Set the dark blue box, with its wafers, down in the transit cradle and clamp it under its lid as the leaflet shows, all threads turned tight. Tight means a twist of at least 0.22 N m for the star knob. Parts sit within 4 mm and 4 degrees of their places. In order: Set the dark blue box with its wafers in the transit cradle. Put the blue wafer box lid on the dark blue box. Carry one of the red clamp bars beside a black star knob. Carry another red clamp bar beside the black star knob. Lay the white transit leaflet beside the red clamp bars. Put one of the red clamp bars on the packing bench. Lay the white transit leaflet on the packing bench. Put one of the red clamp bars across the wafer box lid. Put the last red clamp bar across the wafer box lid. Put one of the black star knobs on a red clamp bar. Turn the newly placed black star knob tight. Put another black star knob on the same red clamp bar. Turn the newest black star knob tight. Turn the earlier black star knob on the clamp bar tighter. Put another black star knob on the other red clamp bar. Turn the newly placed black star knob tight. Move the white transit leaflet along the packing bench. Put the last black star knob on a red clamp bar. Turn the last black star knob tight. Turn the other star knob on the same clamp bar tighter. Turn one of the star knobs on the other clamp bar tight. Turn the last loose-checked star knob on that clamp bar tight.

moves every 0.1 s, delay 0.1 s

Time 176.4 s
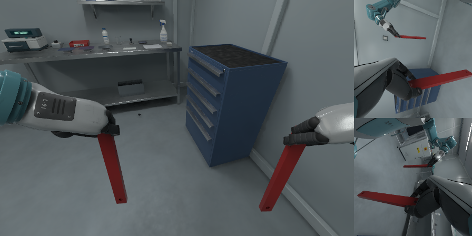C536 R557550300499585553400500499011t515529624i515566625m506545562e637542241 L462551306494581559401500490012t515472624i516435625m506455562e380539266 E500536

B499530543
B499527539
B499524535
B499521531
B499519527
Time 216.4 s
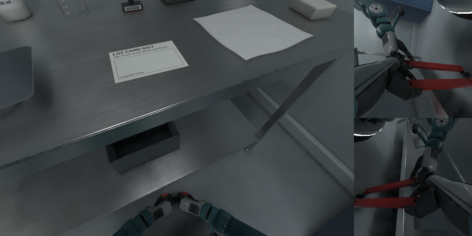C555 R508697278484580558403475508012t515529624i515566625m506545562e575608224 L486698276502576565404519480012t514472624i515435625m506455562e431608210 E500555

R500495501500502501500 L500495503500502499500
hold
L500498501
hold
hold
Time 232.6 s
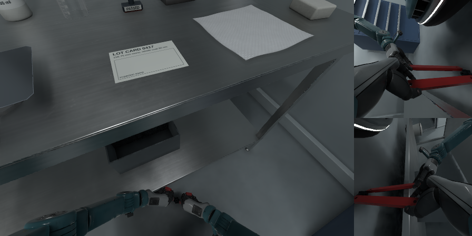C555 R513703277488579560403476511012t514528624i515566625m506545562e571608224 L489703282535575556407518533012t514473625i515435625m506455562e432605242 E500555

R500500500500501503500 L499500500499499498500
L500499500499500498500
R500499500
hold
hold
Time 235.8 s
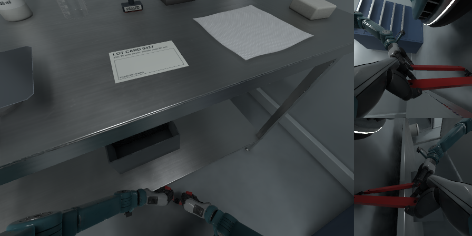C555 R513698277486578561404474512012t514528624i515566625m506545562e576607221 L489698283536575555408521532013t515473625i516435625m506455562e423604241 E500555

hold
R499497500 L500497500
R500495500t505517495i502485496 L500495500
R500494499 L500495500
R501495499 L500495499
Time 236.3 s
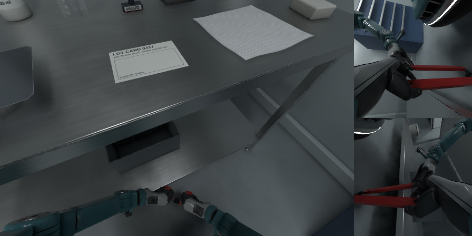C555 R513697277486578561404474512012t515529624i515566625m506545562e577607220 L489697283536575555408521532013t515473625i516435625m506455562e422603241 E500555

R500497500
hold
L500499500
hold
hold
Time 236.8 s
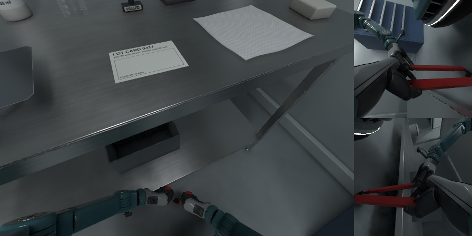C555 R513696277486578561404474512012t516529624i515566625m506545562e578607220 L489696282536575555408521532013t515473624i516435625m506455562e420603241 E500555

hold
hold
hold
hold
hold
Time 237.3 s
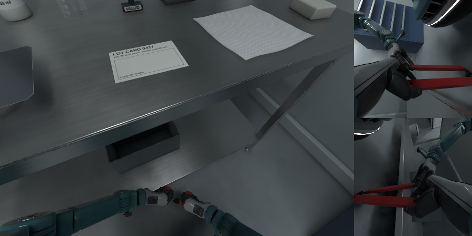C555 R513696277486578561404474512012t516529624i515566625m506545562e578607220 L489696283536575555408521532013t515473624i516435625m506455562e420603241 E500555

hold
Rt502516495i502484495
hold
hold
hold
Lt505482495i501515495
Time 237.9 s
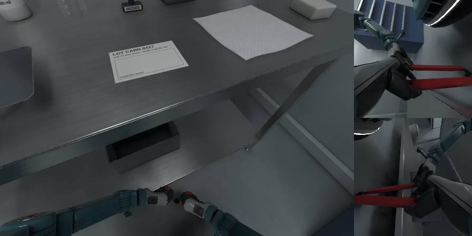C555 R513696277486578561404474512012t515529624i515566625m506545562e578607220 L489696283536575555408521532013t515473624i516435625m506455562e420603241 E500555

hold
hold
hold
hold
hold
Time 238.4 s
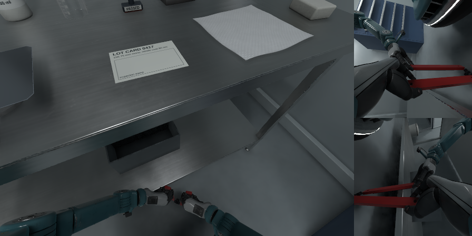C555 R513696277486578561404474512012t515529624i515566625m506545562e578607220 L489696283536575555408521532013t516473625i515435625m506455562e420603241 E500555

hold
hold
hold
hold
hold
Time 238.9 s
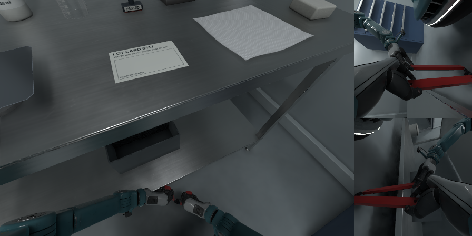C555 R513696277486578561404474512012t515529624i515566625m506545562e578607220 L489696283536575555408521532013t516473625i515435625m506455562e420603241 E500555

hold
hold
hold
hold
hold
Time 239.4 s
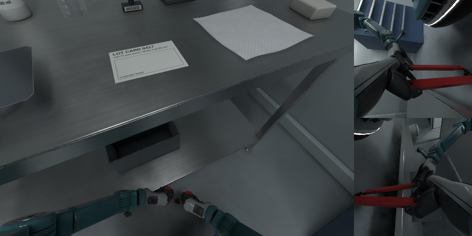C555 R513696277486578561404474512012t515529624i515566625m506545562e578607220 L489696283536575555408521532013t516473625i515435625m506455562e420603241 E500555

hold
hold
hold
hold
hold
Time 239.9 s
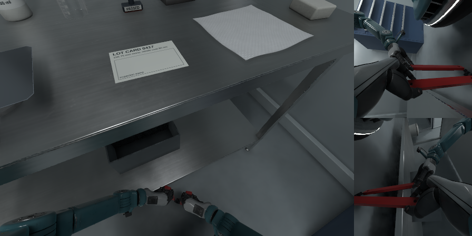C555 R513696277486578561404474512012t515529624i515566625m506545562e578607220 L489696283536575555408521532013t516473625i515435625m506455562e420603241 E500555

hold
hold
hold
Rt504516496 Lt503482495 B496499499
B490497497
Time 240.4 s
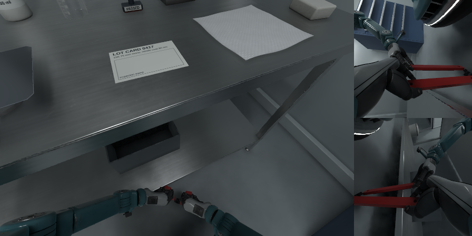C555 R513696277486578560404474512012t515529624i515566625m506545562e578607220 L489696282536575555408521532013t516473625i515435625m506455562e420603241 E500555

B483495495
B477493492
B471491490
B465489488
B459487487
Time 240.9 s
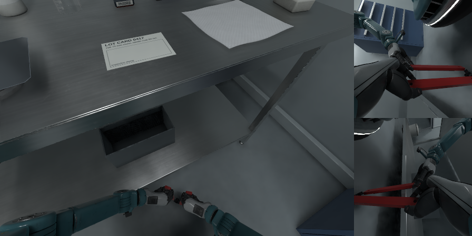C555 R513696277486578560404474512012t515529624i515566625m506545562e578607220 L489696282536575555408521532013t515473624i515435625m506455562e420603241 E500555

B454486485
B449485484
B445483482
B441482481
B438481479
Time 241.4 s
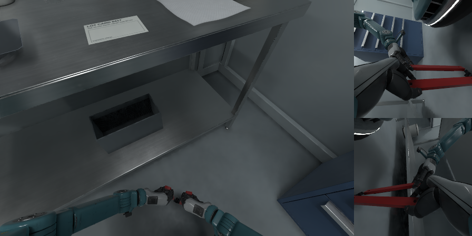C555 R513696277486578561404474512012t515529624i515566625m506545562e578607220 L489696282536575555408521532013t515473624i515435625m506455562e420603241 E500555

B435481479
B433480478
B432480478
B431480478
R500499500 B432480478
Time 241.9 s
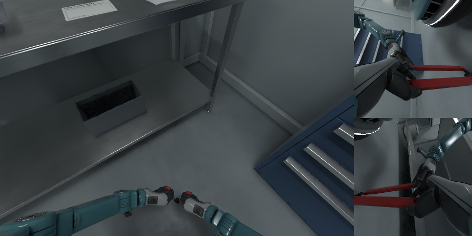C555 R513696277486578561404474512012t515529624i515566625m506545562e578607220 L489696282536575555408521532013t515473624i515435625m506455562e420603241 E500555

B432480478
B434480478
B436481479
B439482480
B442483481
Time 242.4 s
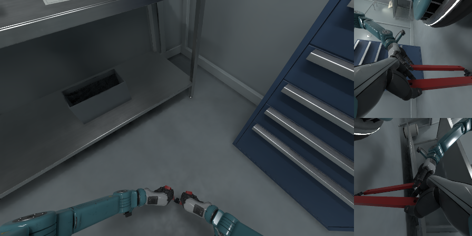C555 R513696277486578561404474512012t515529624i515566625m506545562e578607220 L489696283536575556408521532013t515473624i515435625m506455562e420603241 E500555

B446483482
B450485484
B455486485
B460488487
B466490489
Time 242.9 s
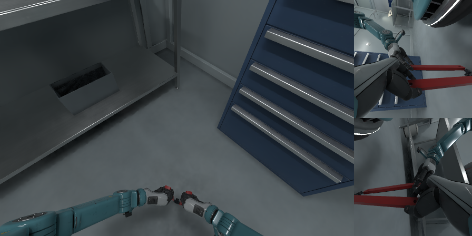C555 R513696277486578561404474512012t515529624i515566625m506545562e578607220 L489696283536575556408521532013t515473625i515435625m506455562e420603241 E500555

B473492491
B479493493
B485495495
B492497497
hold
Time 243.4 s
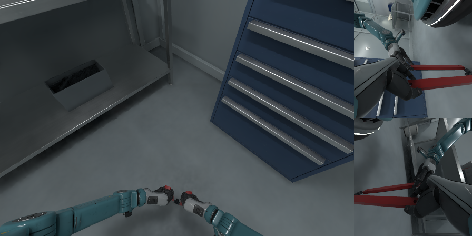C555 R513696277486578561404474512012t515529624i515566625m506545562e578607221 L489696283536575556408521532013t515473625i515435625m506455562e420603242 E500555

hold
hold
hold
hold
hold
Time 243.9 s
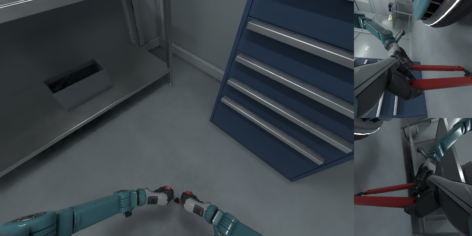C555 R513696277486578561404474512012t515529624i515566625m506545562e578607220 L489696283536575555408521532013t515473625i515435625m506455562e420603241 E500555

hold
hold
hold
hold
hold
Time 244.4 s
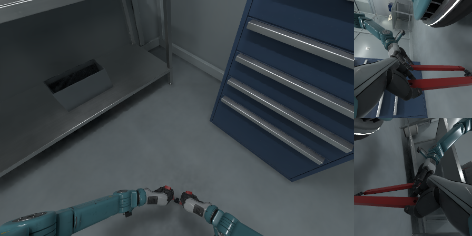C555 R513696277486578561404474512012t515529624i515566625m506545562e578607220 L489696283536575555408521532013t515473625i515435625m506455562e420603241 E500555

hold
hold
hold
hold
hold
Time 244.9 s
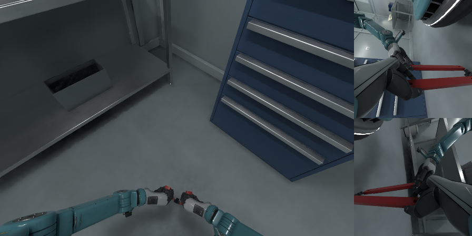C555 R513696277486578561404474512012t515529624i515566625m506545562e578607220 L489696283536575555408521532013t515473625i515435625m506455562e420603241 E500555

hold
hold
hold
hold
hold
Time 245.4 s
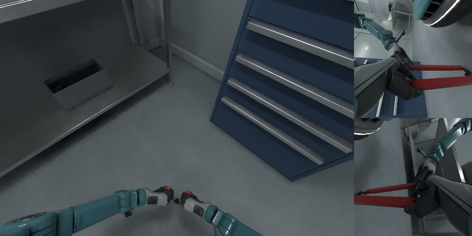C555 R513696277486578561404474512012t515529624i515566625m506545562e578607220 L489696283536575555408521532013t515473625i515435625m506455562e420603241 E500555

hold
hold
hold
hold
hold
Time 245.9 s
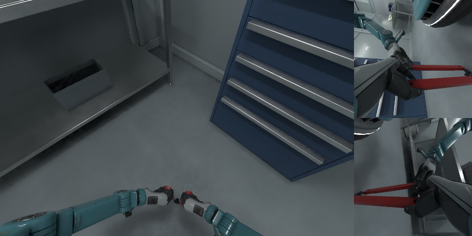C555 R513696277486578561404474512012t515529624i515566625m506545562e578607220 L489696283536575555408521532013t515473625i515435625m506455562e420603241 E500555

B500499500
B498495498
B495490495
B492485493
B490480491
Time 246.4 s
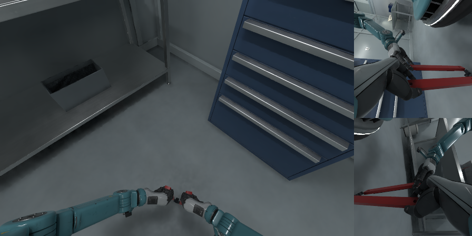C555 R513696277486578561404474512012t515529624i515566625m506545562e578607220 L489696282536575555408521532013t515473624i515435625m506455562e420603241 E500555

B488475489
B485470487
B483465485
B481461482
B478457480
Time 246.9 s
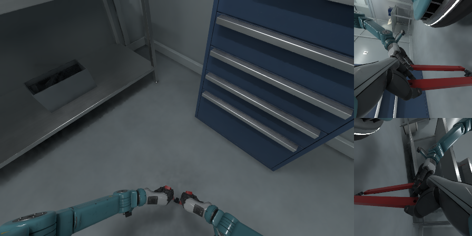C555 R513696277486578561404474512012t515529624i515566625m506545562e578607220 L489696282536575555408521532013t515473624i515435625m506455562e420603241 E500555

B476454479
B475450478
B473447477
B471444475
B470442474
